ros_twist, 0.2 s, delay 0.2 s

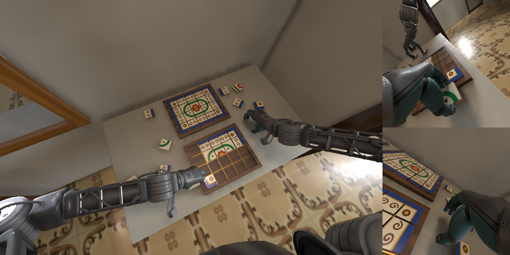R 405 -393 62, 12 1 -99, 99 0 12, 58, tips 15 10 125, 24 83 126, 6 83 125, -10 40 66. L 249 -37 61, -2 2 -100, -11 99 2, 46, tips 15 -15 124, 24 -76 125, 7 -76 125, -10 -41 57. Base. Head -19 67. Camera 215 -19 732, 37 -13 -92, -33 -95 0

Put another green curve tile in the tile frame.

right_twist: {linear: {x: 0.106, y: -0.141, z: 0.001}, angular: {x: 0.01, y: 0.14, z: -0.19}}
right_gripper: {position: 0.059}
right_thumb: {thumb_x: 0.000, thumb_y: 0.000, thumb_z: 0.000}
right_index: {index_x: 0.000, index_y: 0.000, index_z: 0.000}
right_middle: {middle_x: 0.000, middle_y: 0.000, middle_z: 0.000}
right_ring: {ring_x: 0.000, ring_y: 0.000, ring_z: 0.000}
left_twist: {linear: {x: 0.049, y: -0.235, z: 0.003}, angular: {x: 0.07, y: 0.03, z: -0.04}}
left_gripper: {position: 0.031}
left_thumb: {thumb_x: 0.000, thumb_y: 0.000, thumb_z: 0.000}
left_index: {index_x: 0.000, index_y: 0.000, index_z: 0.000}
left_middle: {middle_x: 0.000, middle_y: 0.000, middle_z: 0.000}
left_ring: {ring_x: 0.000, ring_y: 0.000, ring_z: 0.000}
cmd_vel: {linear: {x: 0.000, y: 0.000}, angular: {z: 0.00}}
head: {pan: 0.00, tilt: 0.00}
